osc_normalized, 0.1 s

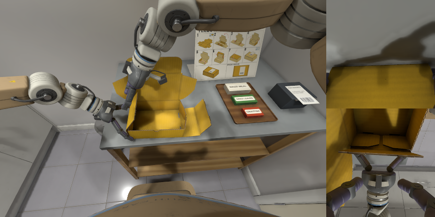R 404 99 988, 1 50 -87, -100 2 0, 53, tips 0 -35 146, 0 34 147. L 405 102 837, -4 -71 -71, 100 -5 0, 126, tips 0 79 143, 0 -79 142. Base. Head -5 52. Camera 102 -4 1304, 62 -5 -79, -8 -100 0

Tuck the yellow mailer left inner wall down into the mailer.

[0.001, -0.010, -0.057, 0.019, 0.005, -0.008, 0.16, 0.000, 0.000, 0.000, 0.000, 0.000, 0.000, 0.000, 0.000, 0.000, 0.000, 0.000, 0.000, -1.00, 0.000, 0.000, 0.000, 0.000, 0.000, 0.000, 0.000, 0.000, 0.000, 0.000, 0.000]
